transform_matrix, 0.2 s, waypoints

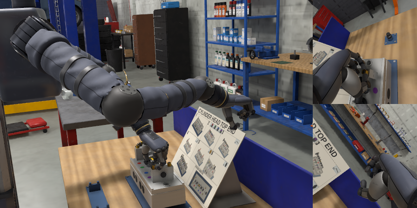R 666 -276 1093, 38 -4 -92, 87 34 35, 12, tips 17 28 107, 17 66 108, 6 43 74, -9 40 66, -21 39 59. L 415 -111 923, 0 1 -100, -53 85 0, 1, tips 17 -34 106, 20 -57 108, 7 -43 68, -9 -40 61, -21 -40 55. Base. Camera 54 -1274 1452, 30 92 -23, 95 -32 -5
right matrix: -0.297 0.874 0.384 0.666 0.941 0.335 -0.036 -0.276 -0.160 0.351 -0.923 1.093; gripper: 0.012; thumb: 0.017 0.028 0.107; index: 0.017 0.066 0.108; middle: 0.006 0.043 0.074; ring: -0.009 0.040 0.066; little: -0.021 0.039 0.059
left matrix: -0.846 -0.534 0.001 0.415 -0.534 0.846 0.006 -0.111 -0.004 0.005 -1.000 0.923; gripper: 0.001; thumb: 0.017 -0.034 0.106; index: 0.020 -0.057 0.108; middle: 0.007 -0.043 0.068; ring: -0.009 -0.040 0.061; little: -0.021 -0.040 0.055
base: 0.000 0.000 0.000

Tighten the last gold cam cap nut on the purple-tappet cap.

right matrix: -0.296 0.874 0.385 0.666 0.941 0.335 -0.036 -0.277 -0.160 0.352 -0.922 1.093; ring: -0.010 0.040 0.066
left matrix: -0.964 -0.264 -0.005 0.414 -0.264 0.964 0.003 -0.112 0.004 0.004 -1.000 0.922; gripper: 0.000; thumb: 0.019 -0.042 0.102; index: 0.021 -0.047 0.103; middle: 0.007 -0.043 0.066; ring: -0.009 -0.040 0.059; little: -0.021 -0.040 0.053
